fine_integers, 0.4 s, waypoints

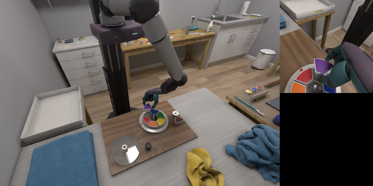R 420 18 105, 16 -40 -90, -93 -38 0, 22, tips 16 22 124, 16 72 125, 6 45 63, -10 43 56, -22 41 51. Base. Camera 849 -267 638, -68 36 -64, 50 87 -3
42020,1804,10461,23575,-15849,5391,2193,1635,2187,12414,1551,7238,12494,634,4522,6272,-978,4308,5620,-2167,4135,5116,0,0,0

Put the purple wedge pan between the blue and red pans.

42020,1804,7961,23585,-15837,5393,760,1798,3881,12012,1738,5568,12102,637,4451,6363,-989,4333,5608,-2131,4134,5115,77,-1,0
